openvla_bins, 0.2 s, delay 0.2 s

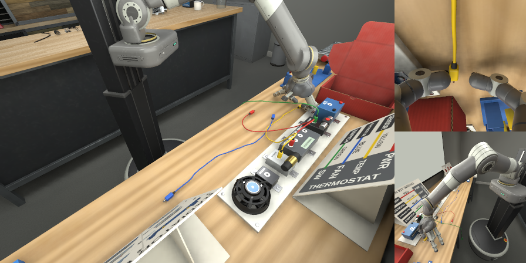R 498 -132 891, 40 50 77, -47 -61 64, 23, tips 0 -25 158, 30 125 157, 0 22 160, -30 124 157. Base. Camera 1356, -5 -74 -67

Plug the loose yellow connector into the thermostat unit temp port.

125 125 131 129 128 128 37 128 129 128 128 128 128 128 128 128 128 128 128 128 128 128
